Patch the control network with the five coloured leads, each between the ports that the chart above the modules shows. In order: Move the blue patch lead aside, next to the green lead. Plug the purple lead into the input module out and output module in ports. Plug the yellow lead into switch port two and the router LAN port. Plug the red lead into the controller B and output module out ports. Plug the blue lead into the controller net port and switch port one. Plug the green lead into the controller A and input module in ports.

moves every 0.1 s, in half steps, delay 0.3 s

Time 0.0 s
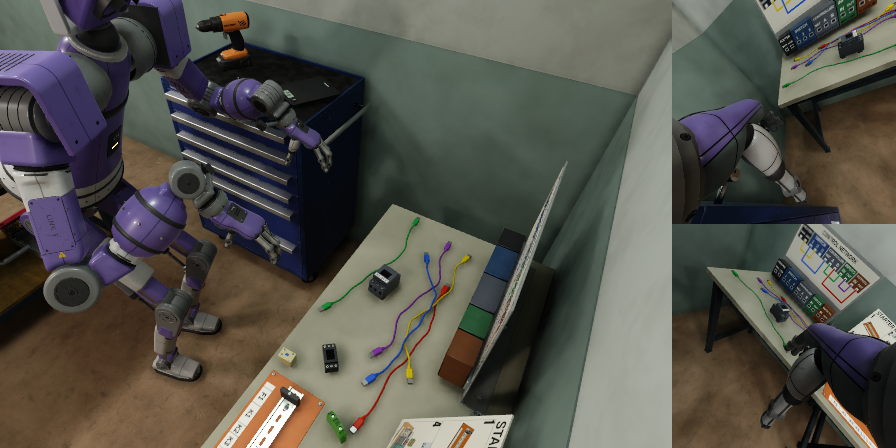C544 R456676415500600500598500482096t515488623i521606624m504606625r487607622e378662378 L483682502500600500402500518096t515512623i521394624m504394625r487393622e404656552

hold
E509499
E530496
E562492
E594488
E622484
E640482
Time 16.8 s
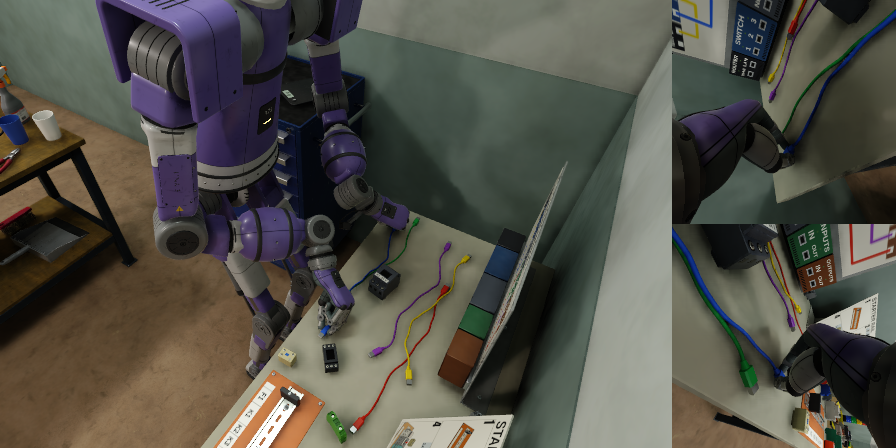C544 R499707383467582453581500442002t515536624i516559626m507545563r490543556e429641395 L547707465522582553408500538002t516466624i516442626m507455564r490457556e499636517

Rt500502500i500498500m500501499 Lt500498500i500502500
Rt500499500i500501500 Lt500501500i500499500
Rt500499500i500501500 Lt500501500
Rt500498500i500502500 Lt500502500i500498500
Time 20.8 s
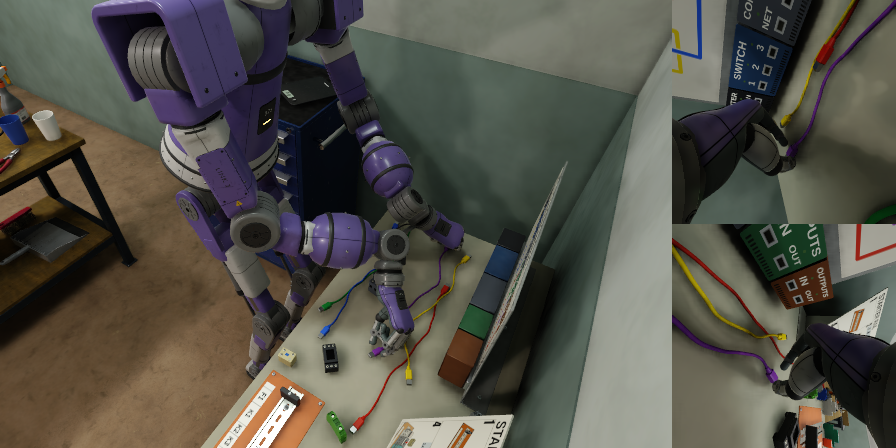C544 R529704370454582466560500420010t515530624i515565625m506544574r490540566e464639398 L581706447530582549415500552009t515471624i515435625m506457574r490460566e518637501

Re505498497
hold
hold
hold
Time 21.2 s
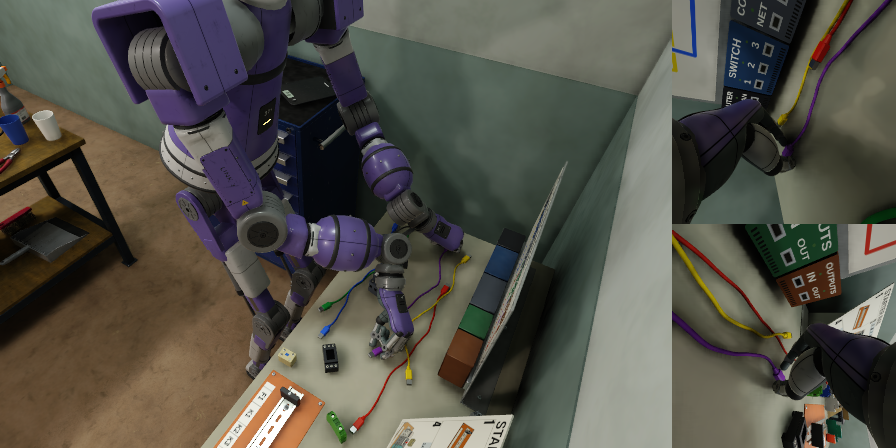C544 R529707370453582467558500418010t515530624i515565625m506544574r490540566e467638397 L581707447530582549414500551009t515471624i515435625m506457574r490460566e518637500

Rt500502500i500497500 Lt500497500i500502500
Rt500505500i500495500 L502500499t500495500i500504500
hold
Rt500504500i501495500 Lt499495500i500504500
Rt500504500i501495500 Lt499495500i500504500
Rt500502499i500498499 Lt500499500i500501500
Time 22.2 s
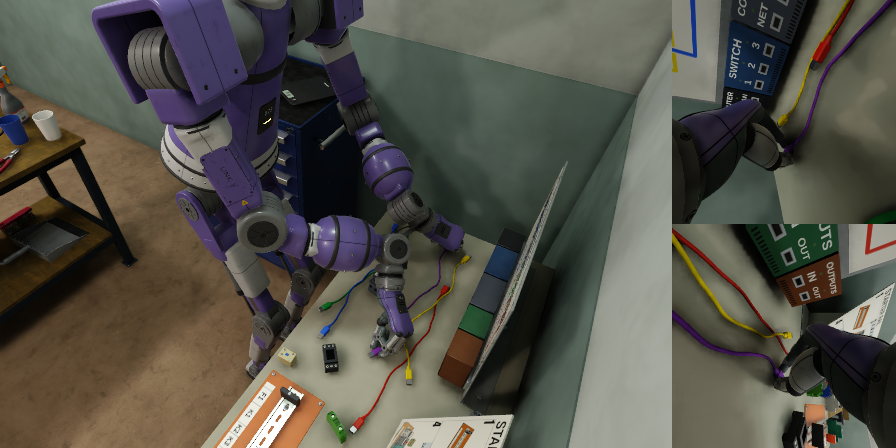C544 R529707370453582467558500418003t515534624i516560626m506544575r490540566e467637397 L581707447530582549414500551002t515465625i515439626m506457574r490460566e518637500

R508444498500482500500m500500497r500500497 L501444494500514500500m500500497r500500497e518486536
R511438495498472501500i502488496m500500497r500500497 L500440493501522502500t502487495m500500497
R512438497498466501500m500500497r500500497 L501438490501528502500m500500497r500500497
R511440495500464500500 L499440487500528500500
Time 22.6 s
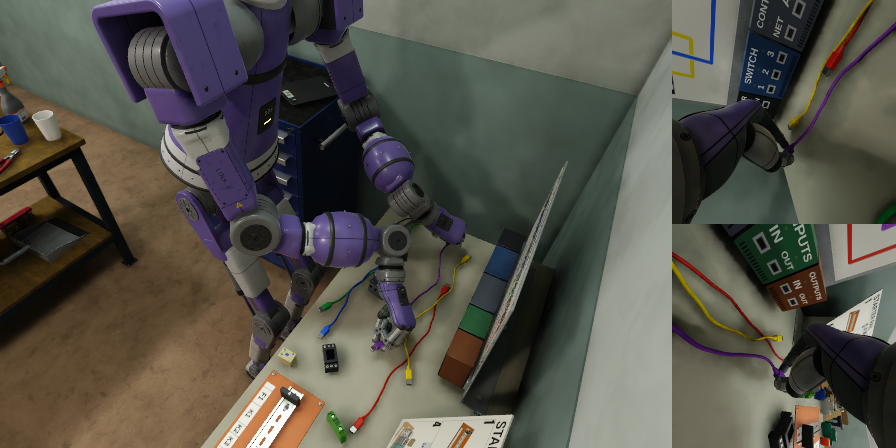C544 R529699370455582465561500421001t515535624i516558625m506544571r490540562e464638396 L581699447531582548416500554000t515464624i516441625m506456571r490459562e519636503

R510444494500464500500m500500497r500501497e472494454 L496444482500528500500m500500497r500499497
R509452495500464500500 L491450477500530500500
R507462493500464500500m500500497 L488460472500530500500
R503468493501464502500m500500497r500501499 L483468468500530500500m500500497r500499498
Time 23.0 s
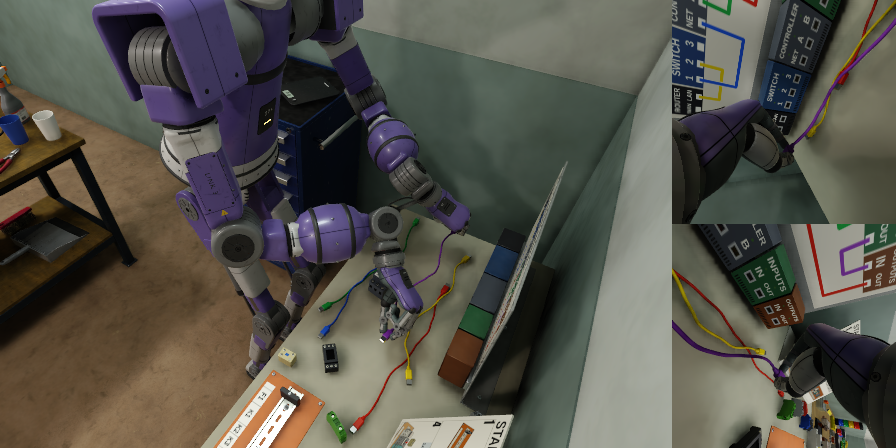C544 R532686368466582454579499439001t515535624i516558625m506545568r490540559e457639389 L581686444540582541429500570000t515464624i516441625m506456568r490459559e523632512

R500474493500464500500 L477474463498528501500
R499480494500464500500 L474480457498528501500
R496486493500464500500t502513496m500500499r499501499 L472486454500530500500m500499499r500499500
R495490491500464500500 L470490451500530500500
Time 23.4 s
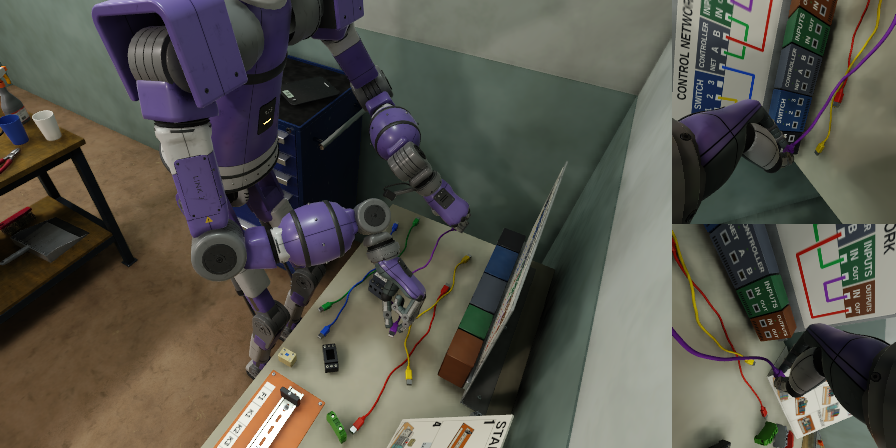C544 R534678367479582446593500463001t515535624i516558625m506545564r490542557e451637379 L578678437549582531447500585000t515464624i516441625m507456564r490458556e527628516

R493494493500464500500 L466494448500528500500e514498484
R493496493500464500500 L465496447500530500500
R493496493502464499500 L465496447500530500500
R493496493503464501500 L465496447498528501500
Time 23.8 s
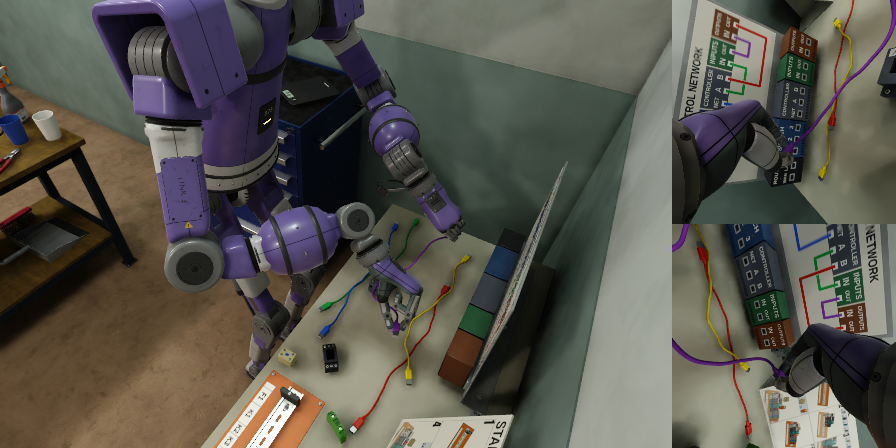C544 R534675365494582442599500490001t515536624i516559625m506545563r489543556e443634370 L572675426554582519466500594001t515464624i516441625m507455563r490457556e529627514

R492496491500464500500 L465496447498530501500
R494496490500464500500 L465498447500530500500
R494498490500464500500 L468496447500528500500
R494500490500464500500 L469498449499528503500
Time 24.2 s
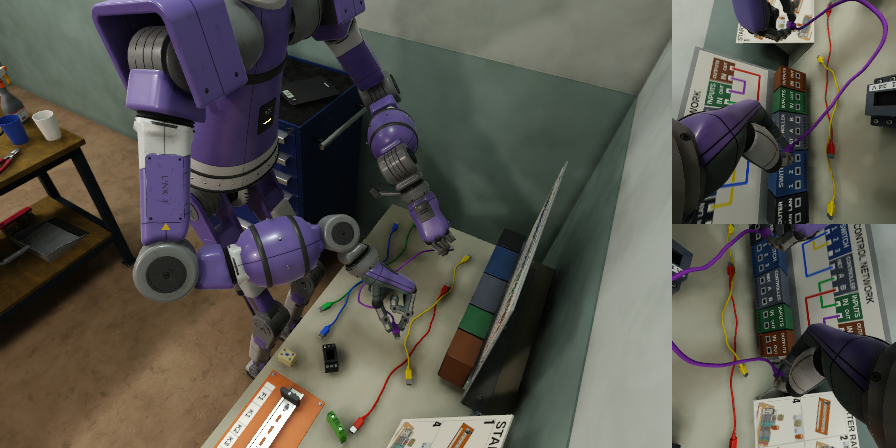C544 R533674364508582443599500514001t515536624i516559625m506545563r489543556e436628360 L565674416557582509485500599001t515464624i516441625m507455563r490457556e532628510

R495504489500464500500 L469502449499530503500
R498506489503462501500 L471506450498530501500
R500512488503464501500 L479514454498528501500
R502520487502464499500 L482520455498530501500
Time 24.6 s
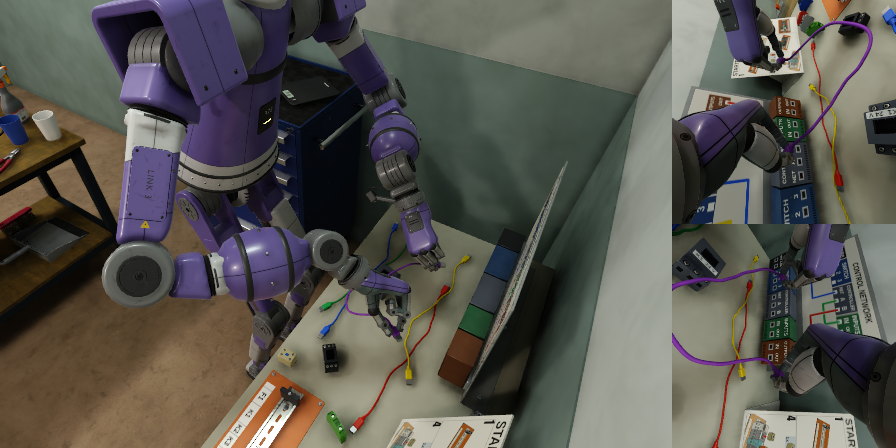C544 R532674362523581447592500540001t515536624i516559625m506545563r489543556e431619351 L558674404557582496507500600001t515464624i516441625m507455563r490457556e535627504

R506532487502462499500 L488530458498530501500
R509538485502464499500 L495540461498530501500
R512542485503466498500 L502546466498528501500
R510544487503470498500 L511550468497524502500
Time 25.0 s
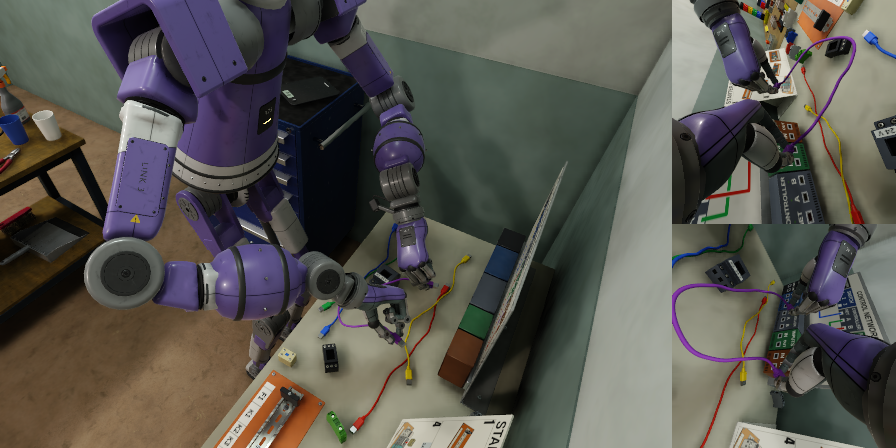C544 R532677360539582457575499566001t515536624i516559625m506545563r489543556e431610343 L552677392554582481531501595001t515464624i516441625m507455563r490457556e539626497

R510534487502478499500 L519548470497518502500
R505522490501484502500 L525542473498512501500
R501510494501492502500 L528534476
L531528481500502500500
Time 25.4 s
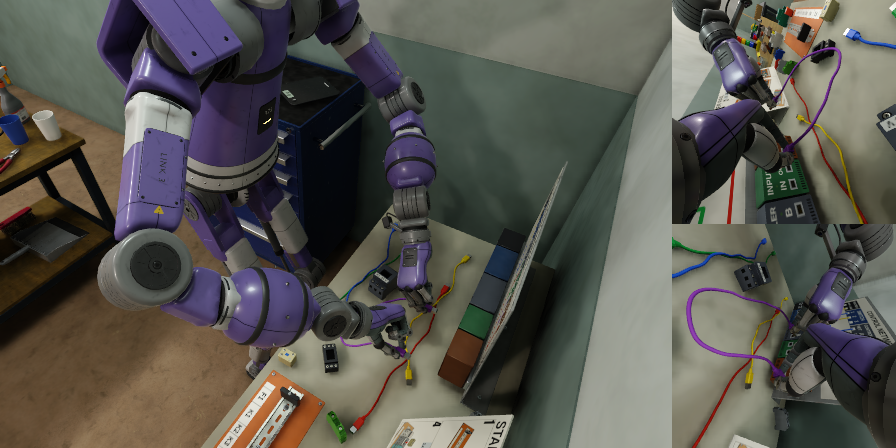C544 R535685358548582468559497581001t515536624i516559625m506545563r489543556e442601337 L553686384550582471548502588001t515464624i516441625m507455563r490457556e544623489

L526518484
L519510488
hold
L502502499
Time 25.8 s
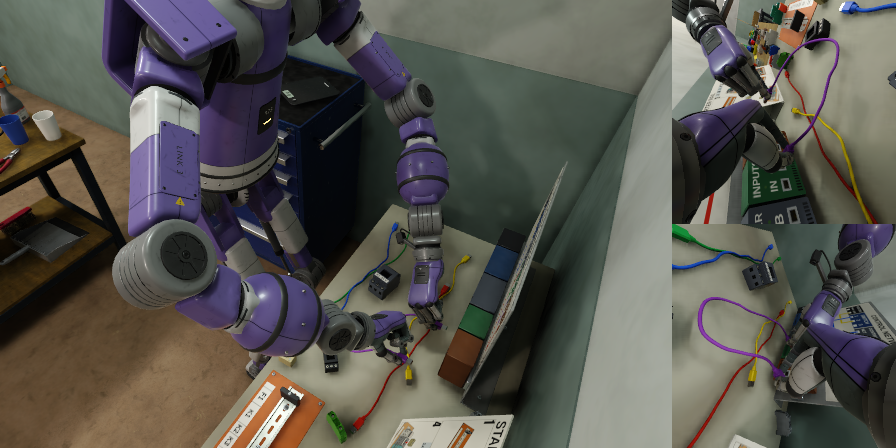C544 R536688356550582471553497585001t515536624i516559625m506545563r489543556e450596335 L559694379548582468552503585001t515464624i516441625m507455563r490457556e547619479

hold
hold
L503500498
L510500496
L511500495
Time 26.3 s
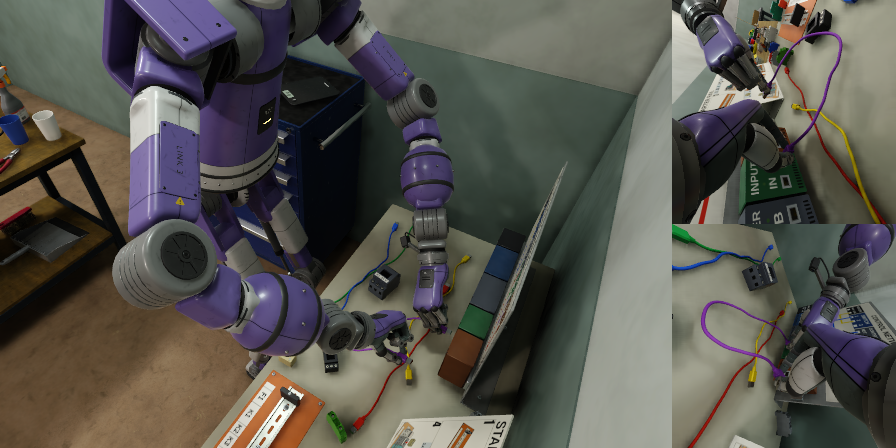C544 R536688356550582471553497585001t515536624i516559625m506545563r489543556e451596335 L561695377548582468553503585001t515464624i516441625m507455563r490457556e548617475

L507500496
L505500497
L504500495
L505500497
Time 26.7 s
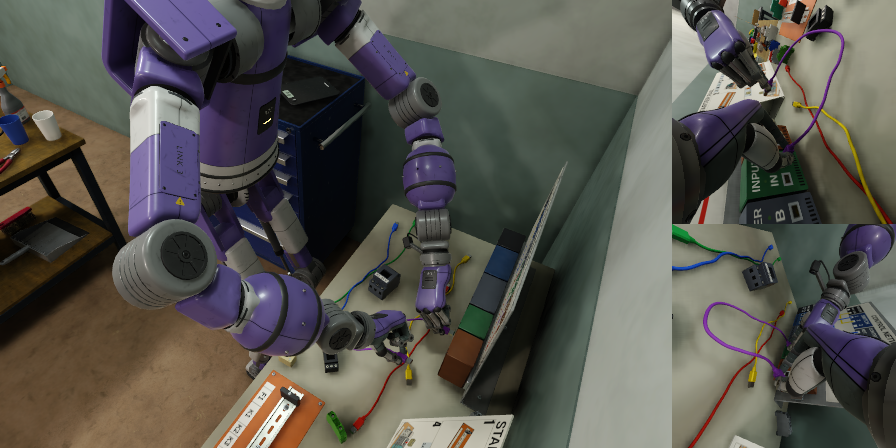C544 R536688356550582471553497585001t515536624i516559625m506545563r489543556e450596335 L563695377548582468552503585001t515464624i516441625m507455563r490457556e549616474

L505500497
hold
Lt499489497i502513496
hold
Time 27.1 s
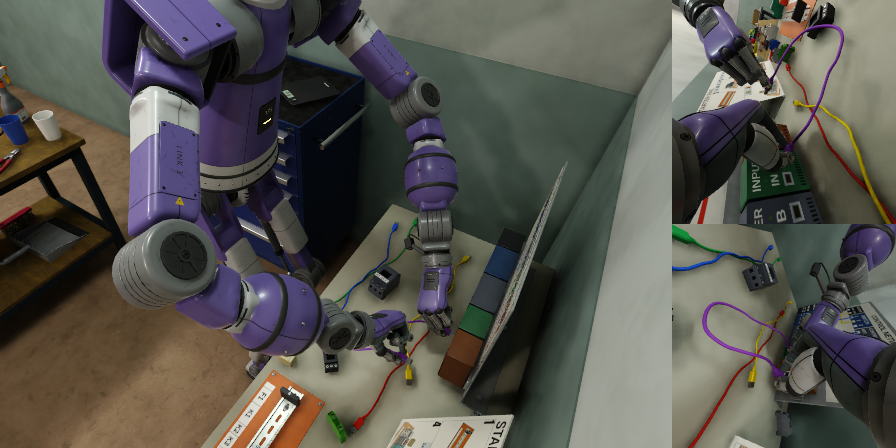C544 R536688356550582471553497585001t515536624i516559625m506545563r489543556e450596335 L563696376547582468553503585001t517463624i516441625m507455563r490457556e549615473

hold
L501500502
L499500506
L494502506
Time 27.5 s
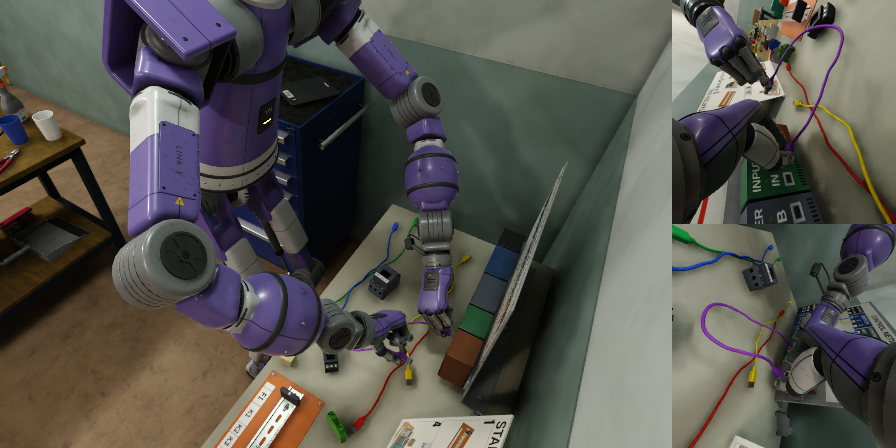C544 R536688356550582471553497585001t515536624i516559625m506545563r489543556e450596335 L563695376547582468553503585001t517463624i516440625m507455563r490457556e549615472

L491500505
L493500504
hold
hold
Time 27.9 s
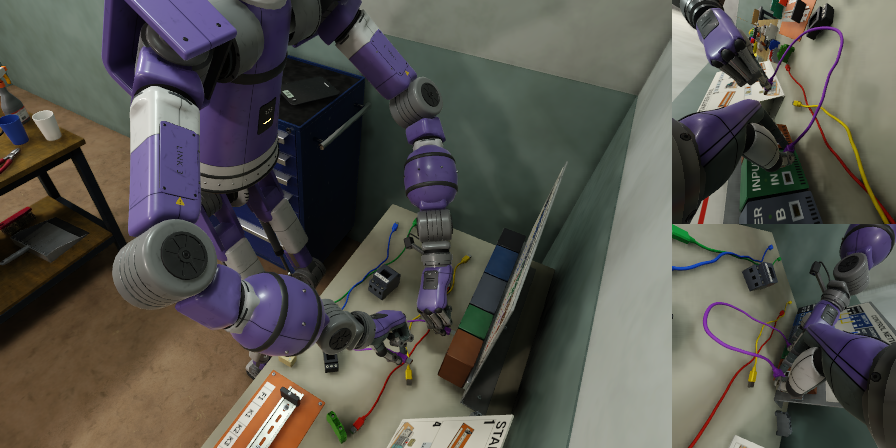C544 R536688356550582471553497585001t515536624i516559625m506545563r489543556e451596335 L563696376548582468552503585001t516464624i516441625m507455563r490457556e549616474

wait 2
L499502498
L502502496
Rt503512496 L504500495
L507498496
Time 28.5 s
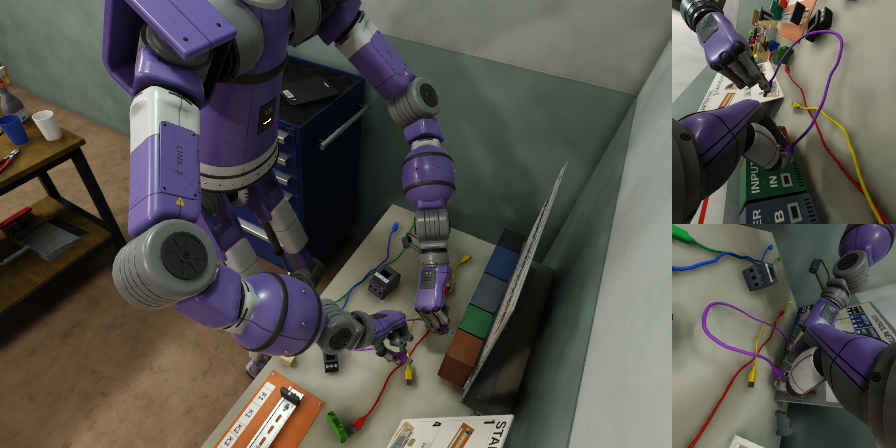C544 R536688356550582471553497585001t515536624i516559625m506545563r489543556e451596335 L562696377548582468553503585001t516464624i516441625m507455563r490457556e548617475

L505500497
L504500495
hold
L503500498
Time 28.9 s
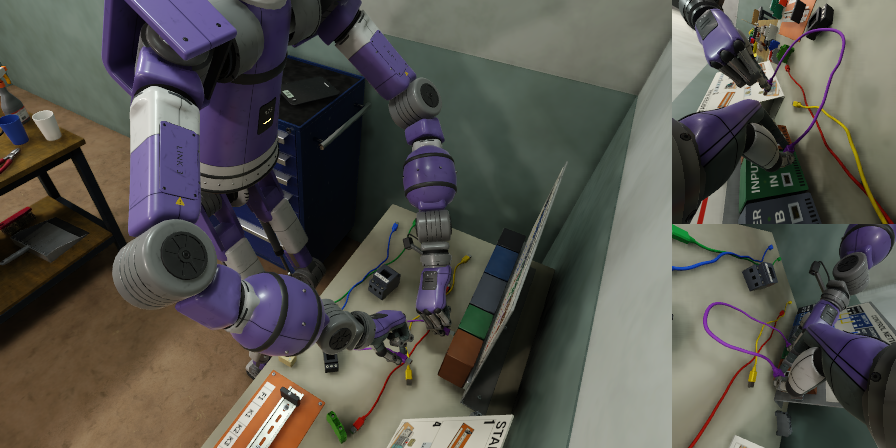C544 R536688356550582471553497585001t516535624i516559625m506545563r489543556e450596335 L563696376548582468552503585001t516464624i516441625m507455563r490457556e549616473

hold
hold
hold
L506498499t501479492i504521491m500500501
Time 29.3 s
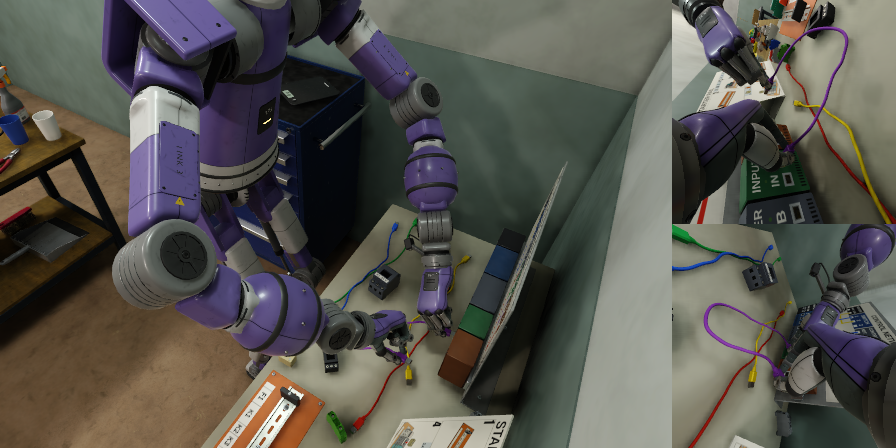C544 R536688356550582471553497585001t516535624i516558625m506545563r489543556e450596335 L563696376548582468553503585001t516464624i516441625m507455563r490457556e549615472

L510496496t503468484i507532483
L513494494t503467483i506532482
L519494493500502500500t503467483i505533482
L523496491m500500499
L525494491t503468484
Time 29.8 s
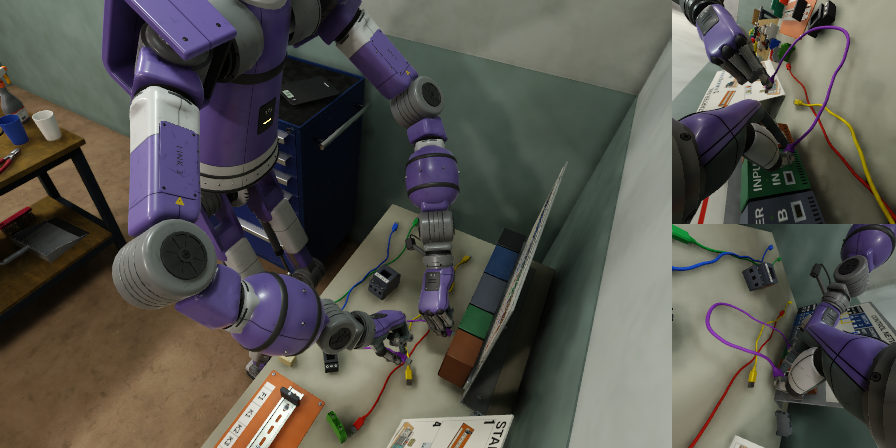C544 R536688356550582471553497585001t516535624i516558625m506545563r489543556e450596335 L564695375548582468553503585000t516464624i517441625m507455563r490457556e550614472

hold
hold
L508498498
L502500499
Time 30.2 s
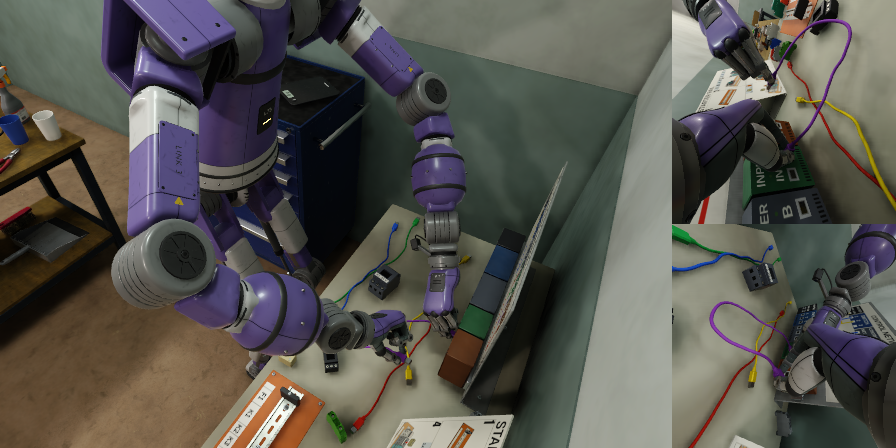C544 R536688356550582471553497585001t516535624i516558625m506545563r489543556e450596335 L566695374546582468554503584000t517463624i517441625m507455563r490457556e552610468

Rt500512496 L500500500
L502500499
hold
hold
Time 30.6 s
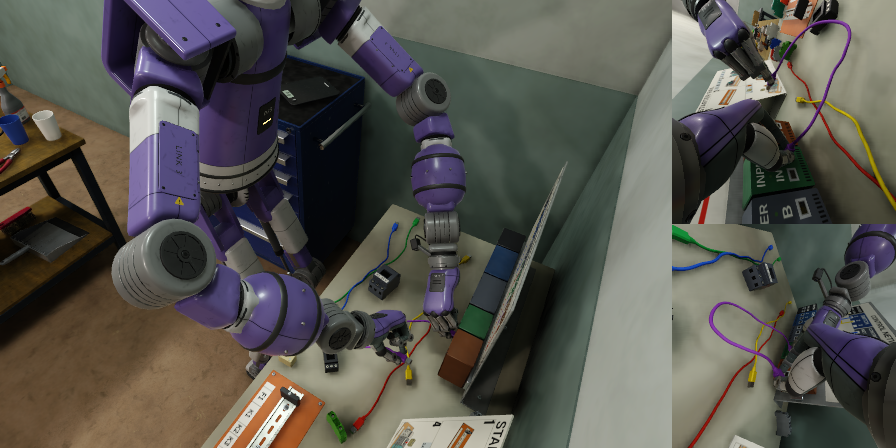C544 R536688356550582471553497585001t516535624i516558625m506545563r489543556e450596335 L566695374547582468554503584000t517463624i517441625m507455563r490457556e551611469

hold
Lt501483494i503518493
L502500499t501500500i500501500
Lt500501500i499499500
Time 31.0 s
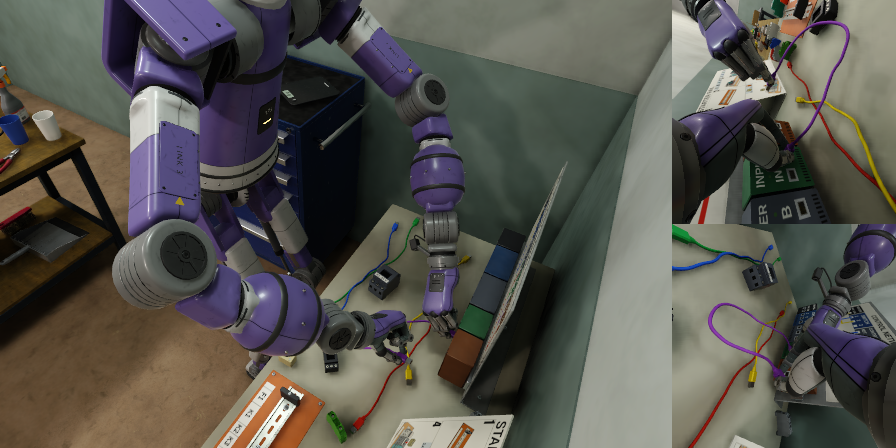C544 R536688356550582471553497585001t515535624i516559625m506545563r489543556e451596335 L566695374547582468553503585000t516463624i517441625m507455563r490457556e551612469

Lt499501500i499499500
Lt499501499i499499499
Li500499499
L500500500t500501500
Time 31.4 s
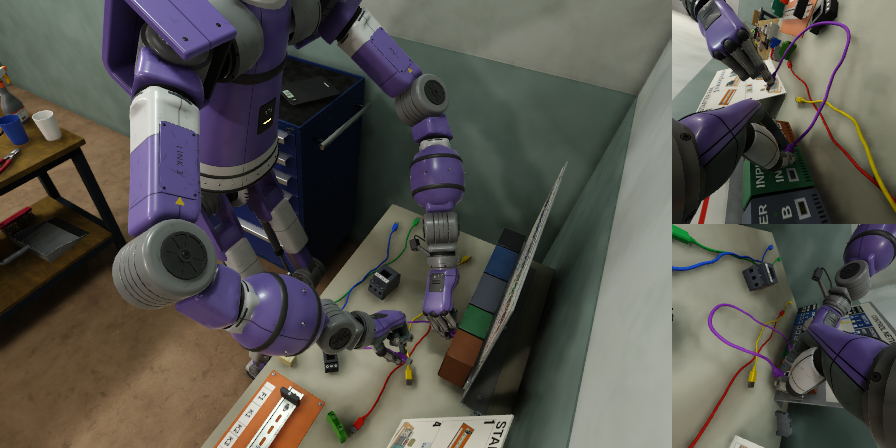C544 R536688356550582471553497585001t515535624i516559625m506545563r489543556e451596335 L566695374547582468553503585002t517465624i517440626m507455563r490457556e551612469

hold
Lt499502500i499498500m500501512r500503510
L498500501t499496499i499503499m500501511r500503509
L495494503t500490497i501509498m500500505r500501504
L488482507t501484495i502516495m500500497r500500497
